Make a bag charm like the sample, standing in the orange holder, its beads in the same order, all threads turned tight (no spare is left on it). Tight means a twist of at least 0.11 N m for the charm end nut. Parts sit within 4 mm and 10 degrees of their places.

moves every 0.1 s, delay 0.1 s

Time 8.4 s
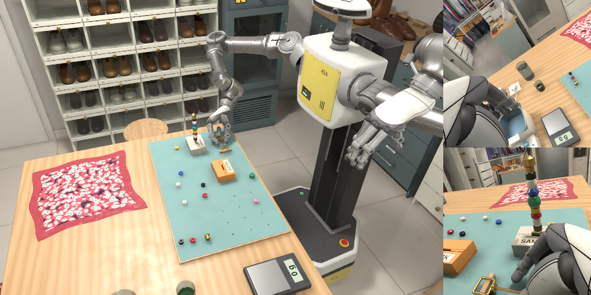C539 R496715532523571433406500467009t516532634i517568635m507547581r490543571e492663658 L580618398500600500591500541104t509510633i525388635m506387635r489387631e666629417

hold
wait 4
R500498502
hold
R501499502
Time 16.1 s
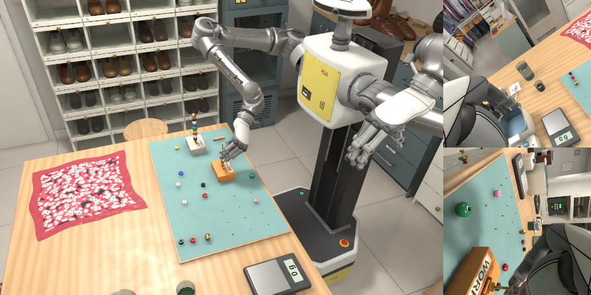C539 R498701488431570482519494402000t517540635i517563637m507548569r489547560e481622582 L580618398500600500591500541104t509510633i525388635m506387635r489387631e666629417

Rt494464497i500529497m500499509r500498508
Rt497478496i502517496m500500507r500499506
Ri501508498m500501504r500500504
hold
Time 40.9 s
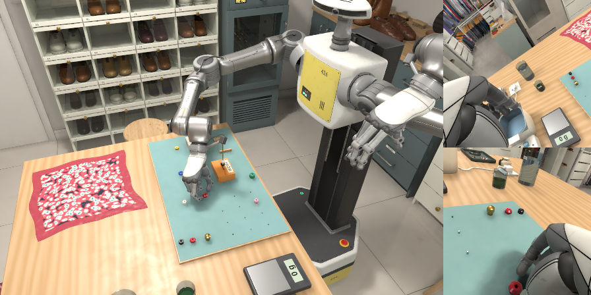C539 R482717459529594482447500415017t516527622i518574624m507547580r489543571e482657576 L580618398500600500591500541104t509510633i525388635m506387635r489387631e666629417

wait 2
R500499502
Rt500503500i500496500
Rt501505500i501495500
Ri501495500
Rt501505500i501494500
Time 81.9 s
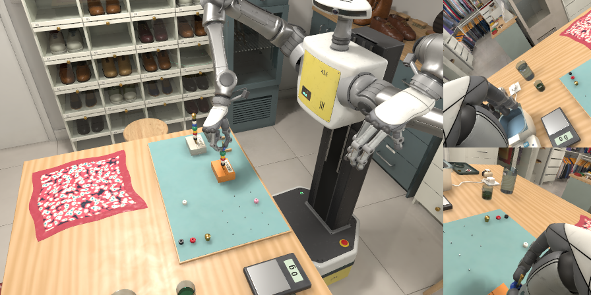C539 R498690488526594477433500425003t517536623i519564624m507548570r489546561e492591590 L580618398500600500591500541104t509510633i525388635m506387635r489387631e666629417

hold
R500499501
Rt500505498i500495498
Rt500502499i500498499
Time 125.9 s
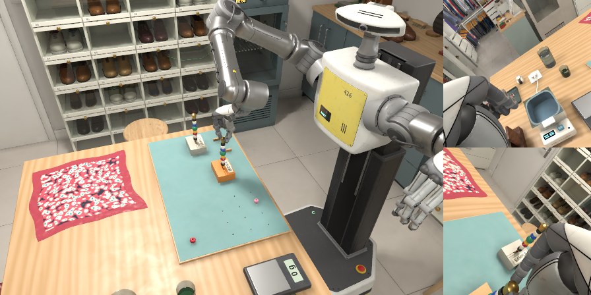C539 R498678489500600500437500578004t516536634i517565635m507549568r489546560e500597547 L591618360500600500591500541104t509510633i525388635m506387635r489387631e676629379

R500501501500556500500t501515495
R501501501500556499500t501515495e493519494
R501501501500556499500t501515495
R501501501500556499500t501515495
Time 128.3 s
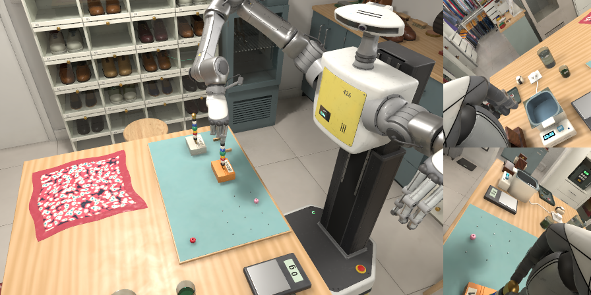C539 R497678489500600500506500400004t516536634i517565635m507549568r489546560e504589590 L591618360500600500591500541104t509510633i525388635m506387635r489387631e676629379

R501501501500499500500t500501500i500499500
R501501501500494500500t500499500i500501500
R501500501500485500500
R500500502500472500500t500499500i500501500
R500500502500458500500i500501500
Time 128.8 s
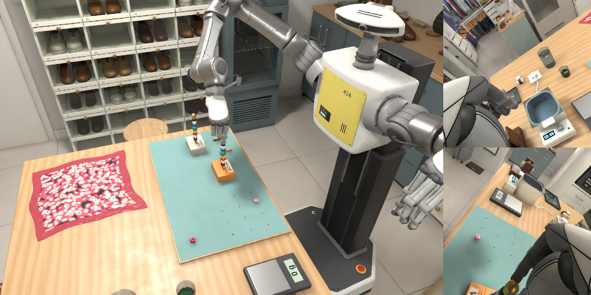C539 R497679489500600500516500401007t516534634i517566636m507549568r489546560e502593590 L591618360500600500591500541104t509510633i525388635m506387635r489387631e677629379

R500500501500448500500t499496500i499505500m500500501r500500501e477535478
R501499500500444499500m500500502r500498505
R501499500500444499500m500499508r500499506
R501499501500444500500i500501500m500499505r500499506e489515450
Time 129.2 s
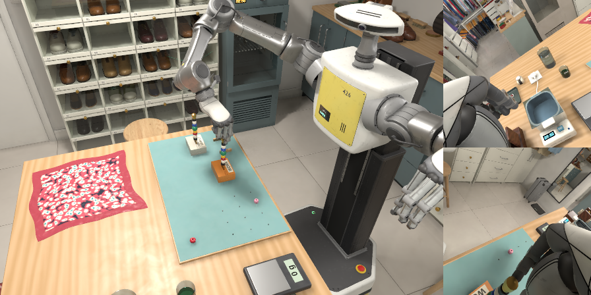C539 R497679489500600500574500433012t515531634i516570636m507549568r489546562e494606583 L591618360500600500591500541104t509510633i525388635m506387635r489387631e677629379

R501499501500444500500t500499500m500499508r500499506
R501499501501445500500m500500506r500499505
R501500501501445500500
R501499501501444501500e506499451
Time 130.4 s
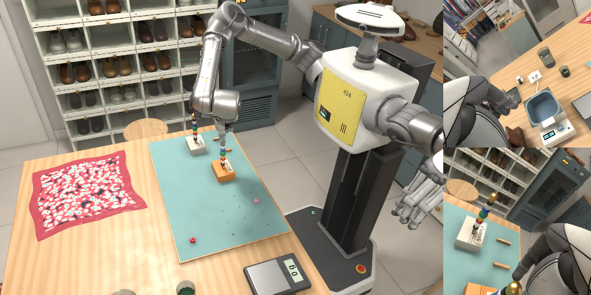C539 R497679489501600500492500600013t515530634i516572636m507547580r489544571e503595540 L591618360500600500591500541104t509510633i525388635m506387635r489387631e677629379

R500499502500444501500e506483515
R500499501500445501500
R501498501500445501500e497493532
R501498501499445500500
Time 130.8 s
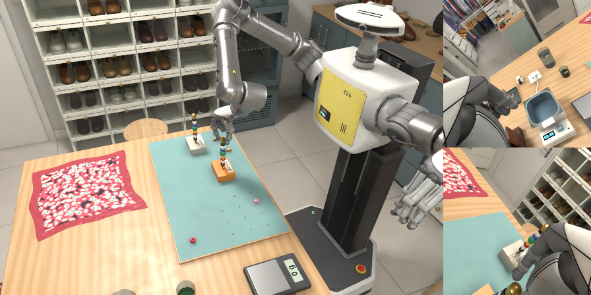C539 R497679489500600500423500563013t515530634i516572636m507547580r489544571e505588547 L591618360500600500591500541104t509510633i525388635m506387635r489387631e677628379

R501499502499445500500
R501499502499445500500e494503552
R502499502499445500500
R502499502499444500500
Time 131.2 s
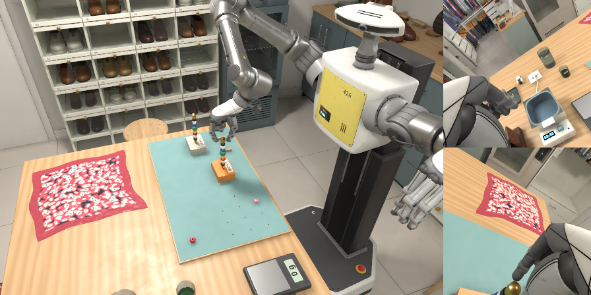C539 R497679489500600501401500489013t515530634i516572636m507547580r489544571e502588566 L591618360500600500591500541104t509510633i525388635m506387635r489387631e676629379

R501499502499446500500e496519555
R500499502499450499500
R500499501499456499500
R500499501498464499500
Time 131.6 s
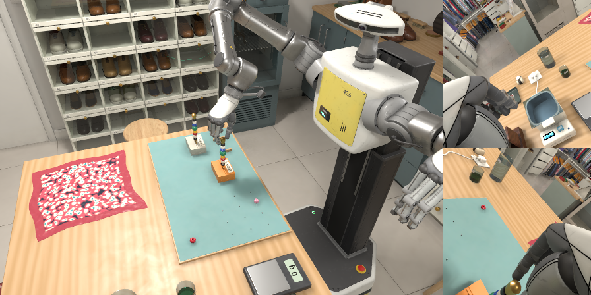C539 R498679489499600502436501423013t515530634i516572636m507547580r489544571e500595587 L591618360500600500591500541104t509510633i525388635m506387635r489387631e677629379

R499499501498474499500
R499499501498486499500
hold
hold
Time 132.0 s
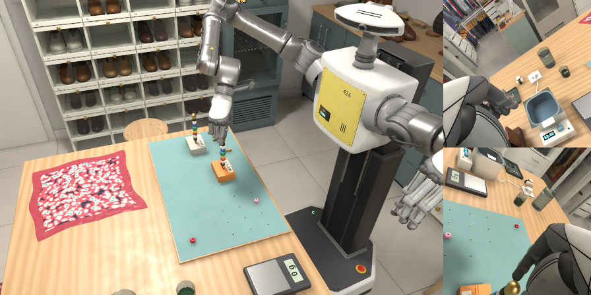C539 R497679489499600500471500404013t515530634i516572636m507547580r489544571e498603595 L591618360500600500591500541104t509510633i525388635m506387635r489387631e677629379

hold
hold
Rt500502500i500496500
Rt501504500i501494500
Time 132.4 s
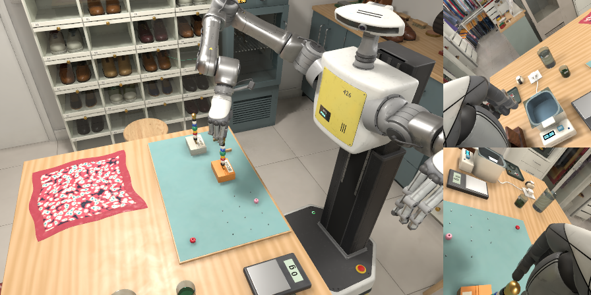C539 R497679489500600500471500404013t515530634i516572636m507547580r489544571e498604596 L591618360500600500591500541104t509510633i525388635m506387635r489387631e677629379

Rt501504500i501493500
Rt501504500i501493499
Rt500504500i500494499
Rt500502500i500496499
Rt501508497i501491497m500500498r500500498
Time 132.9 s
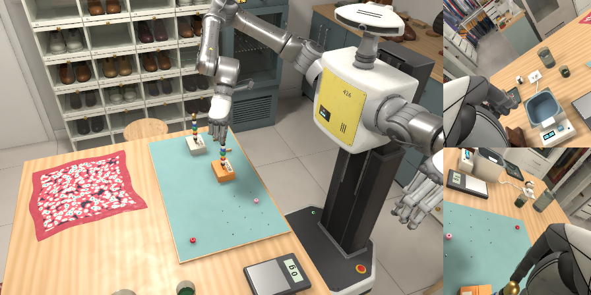C539 R497679489500600500471500404006t516533635i517564636m507547580r489544571e498604596 L591618360500600500591500541104t509510633i525388635m506387635r489387631e677629379

Rt501514495i502486495m500500496r500500497
R501499502500502500500t501516495i502485495r500500497
R501499502500510499500t501516496m500500497r500500497e503488492
R502499502500521499500t501515496i503485495m500500497r500500497
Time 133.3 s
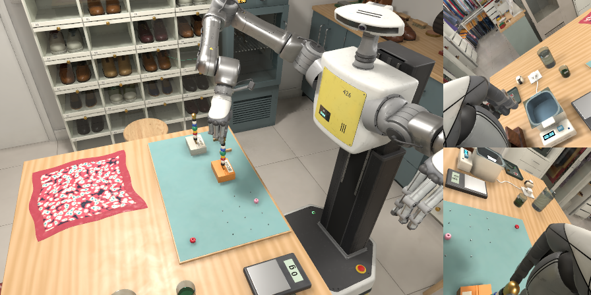C539 R497679489500600500469500405005t516534634i517563635m507547577r489544568e498603596 L591618360500600500591500541104t509510633i525388635m506387635r489387631e677629379

R502500502501533500500t501515495m500500497r500500497e505477476
R501500501501542501500t501515495m500500497r500501497
R500499501500549501500t501515495m500500497r500501497
R500499501500553501500t501515495m500500497r500501497
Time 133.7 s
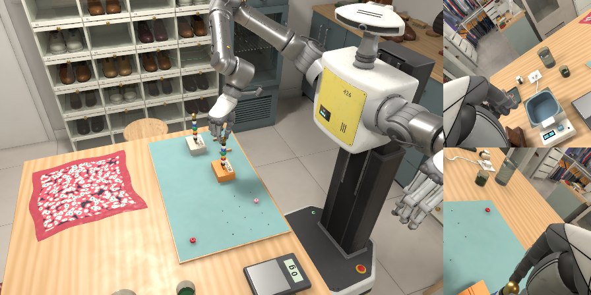C539 R497679489501600500427500431005t516534634i518563636m507547573r489545564e500595588 L591618360500600500591500541104t509510633i525388635m506387635r489387631e677629379

R500499502501555501500t501515495m500500497r500501497
R501500502501556501500t501515495m500500497e505489437
R502500502501556501500t501515495m500500497r500501499
R502499501501556500500t501515495m500501498r500501499
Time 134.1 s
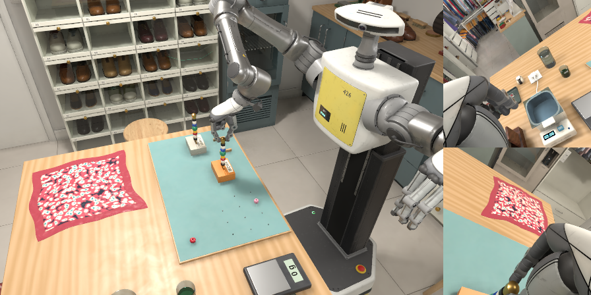C539 R497679489500600499400500503005t516534634i518563636m507548570r489546561e502589566 L591618360500600500591500541104t509510633i525388635m506387635r489387631e677629379

R502500502502556500500t501515495e503507452
R501500502502556500500t501515495m500501499
R502499501501556500500t501515495
R502500501500556499500t501515495e497517475
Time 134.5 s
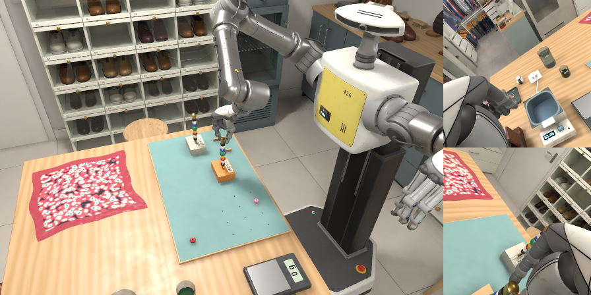C539 R497679489499600500432500574005t516534634i518563636m507549568r489547560e503590547 L591618360500600500591500541104t509510633i525388635m506387635r489387631e677629379

R502500501500556499500t501515495
R501500501500555499500t502515495
R501500501500555499500
R501500501500555499500e490517504
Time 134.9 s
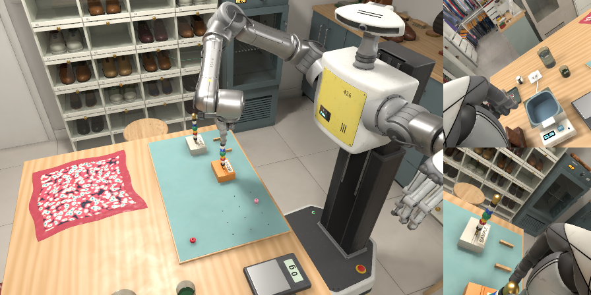C539 R498679489499600500505500600005t516534634i518563636m507549568r489547560e501597541 L591618360500600500591500541104t509510633i525388635m506387635r489387631e677629379

R500500502500556499500
R500499501500556500500
R500499501499555500500
R500500501499555500500
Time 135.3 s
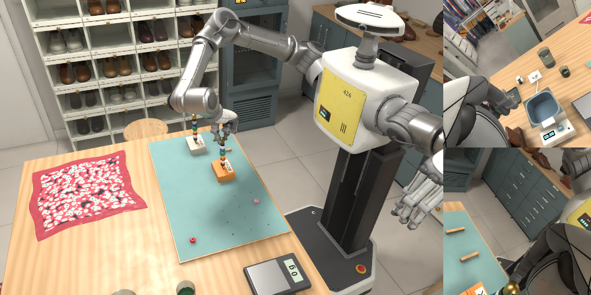C539 R498679488499600501575500566005t516534634i518563636m507549568r489547560e497603545 L591618360500600500591500541104t509510633i525388635m506387635r489387631e677629379

R500500502499556499500
R500499502498556499500
R500499502498556500500
R500499502498556500500
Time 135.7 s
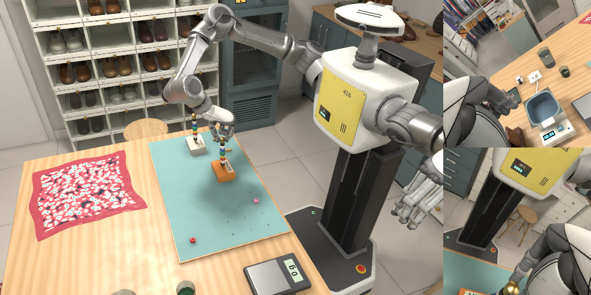C539 R498679488500600501600500492005t516534634i518563636m507549568r489547560e493605562 L591618360500600500591500541104t509510633i525388635m506387635r489387631e677629379

R500499501499556500500
R500499501498556500500e513483543
R500499502498555501500
R501499503499555501500
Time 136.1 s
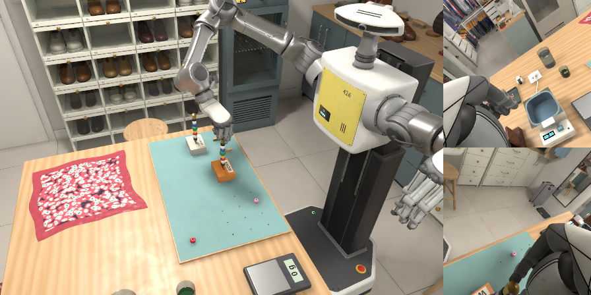C539 R497679488500600501564501423005t516534634i518563636m507549568r489547560e496599581 L591618360500600500591500541104t509510633i525388635m506387635r489387631e677629379

R501499502499547500500
R501499502498534501500
R500499502499520501500
hold
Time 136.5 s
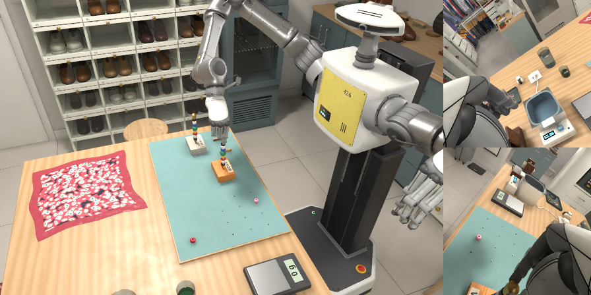C539 R497679488501600500509500400005t516534634i518563636m507549568r489547560e505587587 L591618360500600500591500541104t509510633i525388635m506387635r489387631e677629379

hold
hold
hold
Rt503514496i501487495
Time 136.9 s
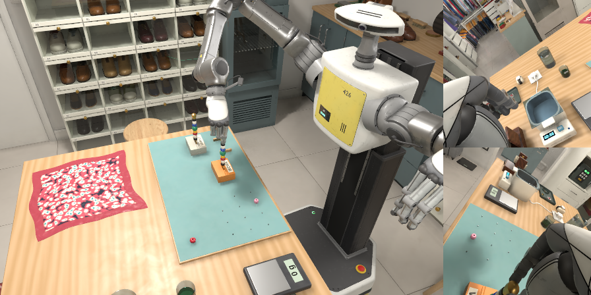C539 R497679489500600500506500400005t516534634i518563636m507549568r489547560e506585587 L591618360500600500591500541104t509510633i525388635m506387635r489387631e677629379

R501499501500497500500t501506498i500494498
R501499501500489500500t500499500i501500500
R500499501500479500500i501501500
R500500502500465500500
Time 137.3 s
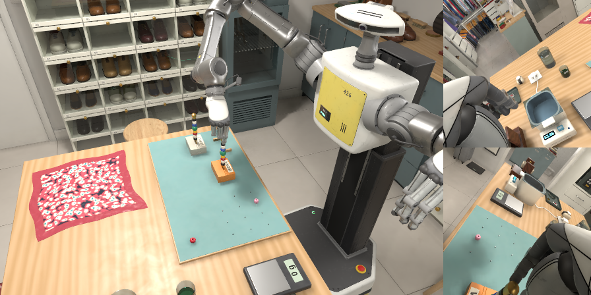C539 R497679488500600500516500401007t516533634i518564636m507549568r489547560e505587587 L591618360500600500591500541104t509510633i525388635m506387635r489387631e677629379

R500500502500453500500t500499500i500501500
R500500501499446500500t500498500i500502500e478531472
R501500501500444499500t499496500i499506500m500500502r500499502
R502499501500444499500i498506500m500499506r500498505
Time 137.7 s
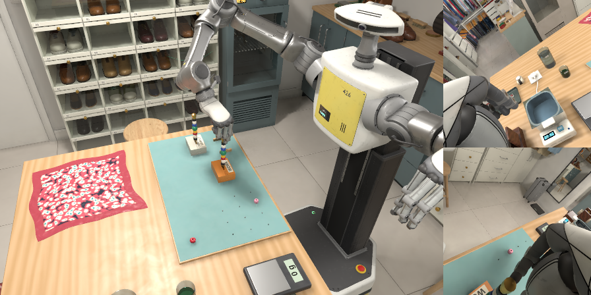C539 R497679489499600500574500433010t515532634i519566636m507549568r489547560e497599583 L591618360500600500591500541104t509510633i525388635m506387635r489387631e677629379

R502499501501444500500r500497507
R501499501501445500500t500500501m500499507r500498507e496510446
R501499501501445500500m500501504r500499506
R501500501501444500500t500501500m500501504r500500504
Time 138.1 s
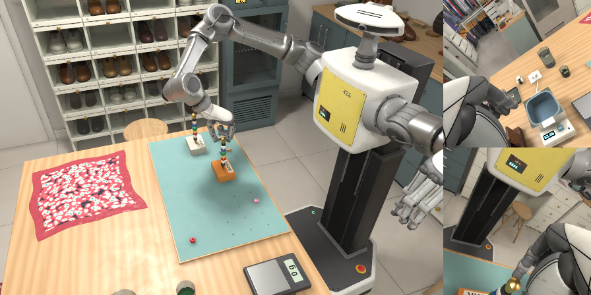C539 R497679489500600499600500506014t515529634i517572636m507547575r489543568e493606565 L591618360500600500591500541104t509510633i525388635m506387635r489387631e677629379

R501500501501444501500m500500502e507499454
R501499501501444501500m500500502r500500501
R501498501501444501500m500500502
R502499501501444501500m500500502e514486472
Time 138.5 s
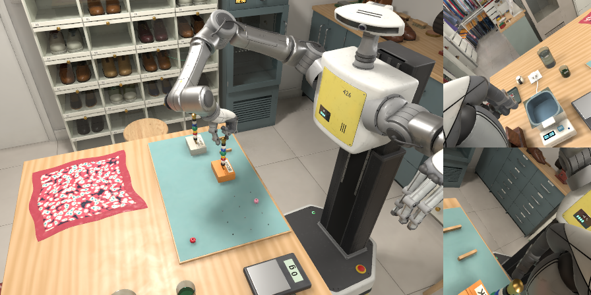C539 R497679489501600499565500576014t515530634i517572636m507548578r489543571e495606548 L591618360500600500591500541104t509510633i525388635m506387635r489387631e677629379

R501499501501445501500e519475477
R501499502501445501500m500499501
R501499502500444501500e514478495
R501499502500444501500
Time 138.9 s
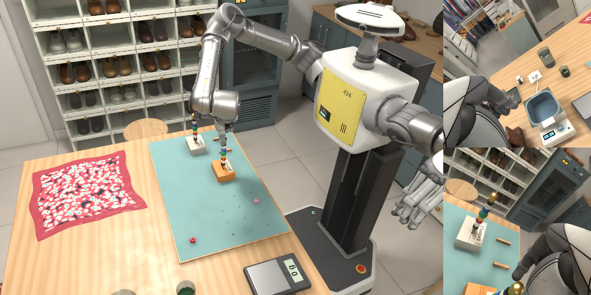C539 R497679489501600500492500600013t515530634i517572636m507547580r489543571e501598540 L591618360500600500591500541104t509510633i525388635m506387635r489387631e677629379

R500498502500444501500
R501498501500444501500
R501499501499445501500
R501499501499445501500
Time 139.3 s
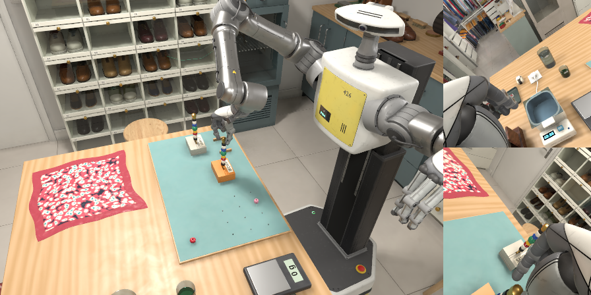C539 R497679489500600501422500563013t515530634i517572636m507547580r489543571e504591546 L591618360500600500591500541104t509510633i525388635m506387635r489387631e676629379

R501499502499445500500
R501499502500445500500
R501499502500445500500
R501499501499445500500e494512558
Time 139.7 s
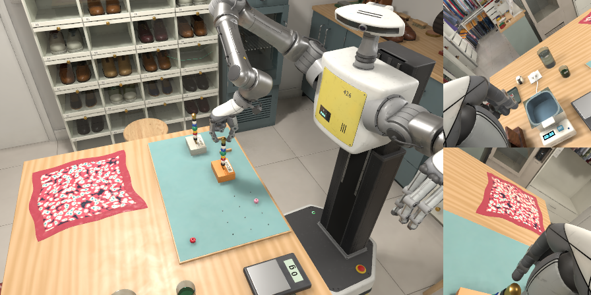C539 R497679488500600501401500489013t515530634i517572636m507547580r489543571e502589563 L591618360500600500591500541104t509510633i525388635m506387635r489387631e676629379

R501499502499445499500
R501499502499447499500
R501499502498450499500
R500499502498459499500e496524533
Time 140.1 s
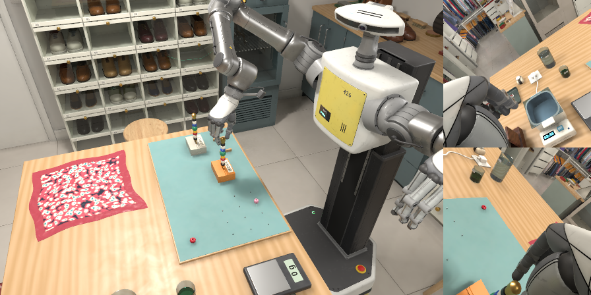C539 R498679489499600502437501422013t515530634i517572636m507547580r489543571e499595586 L591618360500600500591500541104t509510633i525388635m506387635r489387631e677629379

R499499501498469499500
R500499500498481499500
hold
hold
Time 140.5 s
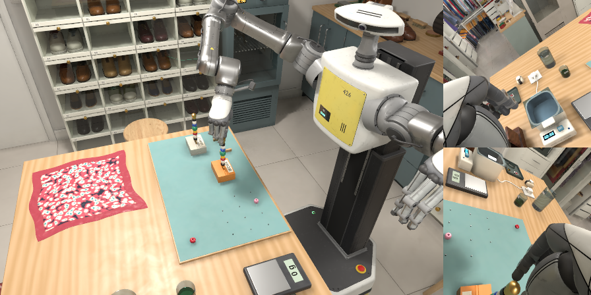C539 R497679488499600500472500404013t515530634i517572636m507547580r489543571e498604595 L591618360500600500591500541104t509510633i525388635m506387635r489387631e677629379

hold
hold
R500500502i500498499
Rt501503500i500494499
Rt501504500i500495500
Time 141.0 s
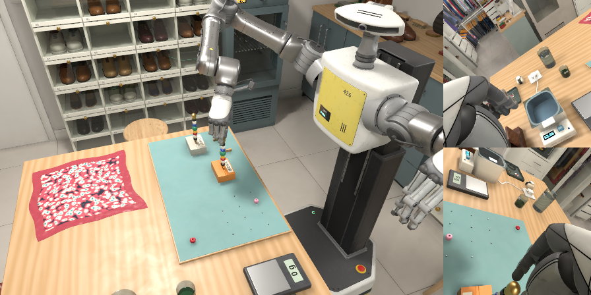C539 R497679489500600500471499404013t515530634i517571636m507547580r489543571e498605596 L591618360500600500591500541104t509510633i525388635m506387635r489387631e677629379

hold
Rt500503500i500496500
Rt500503500i500495500
Rt500499500i500498500
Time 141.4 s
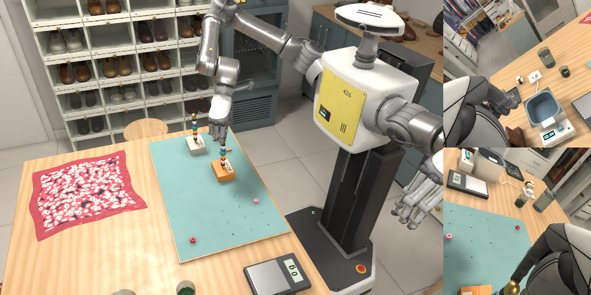C539 R497679489500600500471500404007t516534634i517566636m507547580r489543571e498605596 L591618360500600500591500541104t509510633i525388635m506387635r489387631e677629379

Rt500505498i501494498m500500499r500500499
Rt501512497i502489496m500500497r500500497
Rt501517495i502486495m500500496
Rt501516495i502487495r500500497
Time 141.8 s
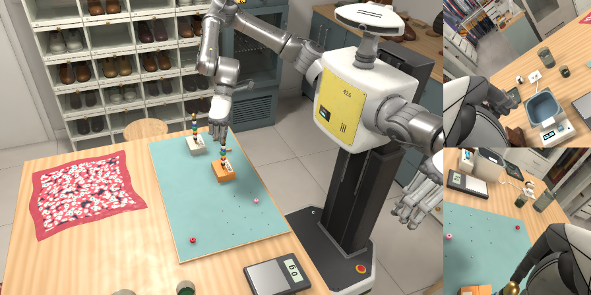C539 R497679489500600500471500404005t516534634i517563635m507547578r489543569e498605596 L591618360500600500591500541104t509510633i525388635m506387635r489387631e677629379

R501499501500507500500t501516495i502485495m500500497r500500497
R501499502500516500500t501515496m500500497r500500497
R502499502501528500500t501515496m500500497r500500497
R502500501501539500500t501515496m500500497r500501497e506472469
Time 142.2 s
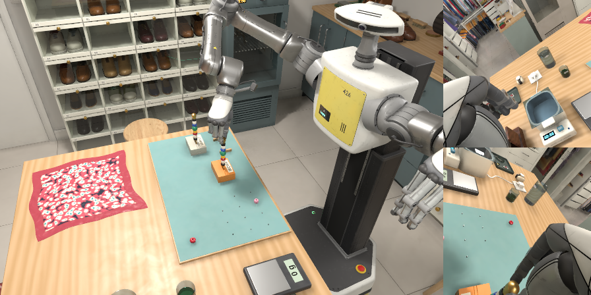C539 R497679489500600500457500410004t516535634i517563635m507547574r489543565e498602595 L591618360500600500591500541104t509510633i525388635m506387635r489387631e677629379

R500500501500546500500t501516495m500500497r500501497
R499499501500552501500t501516495m500500497r500501497
R500499502501555501500t501516495m500500497r500501498e504480440
R500499501501556501500t501516495m500500497
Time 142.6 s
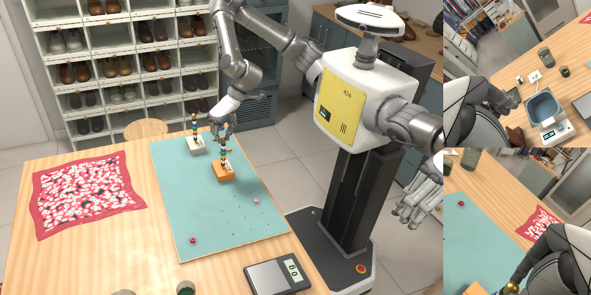C539 R497679489501600499410500456005t516535634i517563635m507547571r489545562e500592580 L591618360500600500591500541104t509510633i525388635m506387635r489387631e677629379

R501500501501556501500t501516495m500501498r500502499
R501500502501556501500t501516495m500501498e506498443
R502500502502556500500t501516495
R501500502501556500500t501516495
